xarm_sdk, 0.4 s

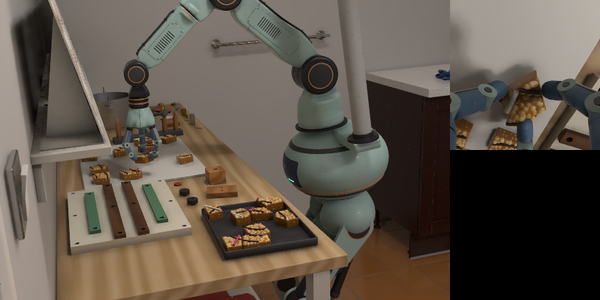R 527 -3 926, 1 -1 -100, 5 100 0, 42, tips 0 -29 146, 24 14 146, -26 15 146. Base. Camera 566 1704 1418, -16 -95 -28, -98 19 -6
arm.set_servo_cartesian([527.4, -3.2, 925.8, -179.7, 0.5, 177.1])
arm.set_gripper_position(252)
arm.move_thumb(0.0, -29.3, 146.2)
arm.move_index(24.2, 13.8, 146.0)
arm.move_middle(-25.9, 15.0, 146.2)
base.move(0.0, 0.0, 0.0)

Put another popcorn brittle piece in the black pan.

arm.set_servo_cartesian([469.4, 104.8, 929.6, -180.2, 0.3, 200.4])
arm.set_gripper_position(162)
arm.move_thumb(0.0, -25.9, 145.3)
arm.move_index(23.1, 12.7, 145.8)
arm.move_middle(-23.6, 11.4, 145.2)
base.move(-0.1, -0.1, 0.0)
